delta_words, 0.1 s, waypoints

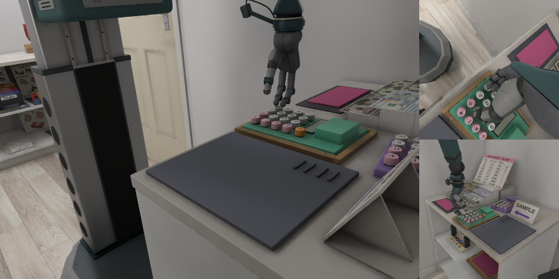R 130 196 673, -37 80 -48, 49 60 63, 56, tips 15 12 125, 21 82 125, 4 83 125. Camera 1041, -3 40 92, 100 7 0

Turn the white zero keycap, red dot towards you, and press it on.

R left 6 down 2 away 11 cw 36 open 2i500503500m500500501
